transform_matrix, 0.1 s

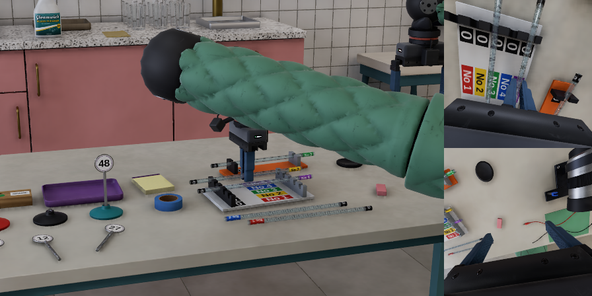R 802 24 211, 0 0 -100, 0 -100 0, 110. L 854 416 32, 0 0 -100, 99 15 0, 8. Camera -703 850 574, 93 -22 -28, -23 -97 0
right matrix: 1.000 -0.001 -0.002 0.802 -0.001 -1.000 -0.003 0.024 -0.002 0.003 -1.000 0.211; gripper: 0.110
left matrix: -0.146 0.989 -0.003 0.854 0.989 0.146 -0.002 0.416 -0.001 -0.003 -1.000 0.032; gripper: 0.008

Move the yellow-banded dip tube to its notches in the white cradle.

right matrix: 1.000 -0.001 -0.001 0.802 -0.001 -1.000 -0.001 0.024 -0.001 0.001 -1.000 0.211
left matrix: -0.147 0.989 -0.003 0.853 0.989 0.147 -0.001 0.416 -0.001 -0.003 -1.000 0.046; gripper: 0.000
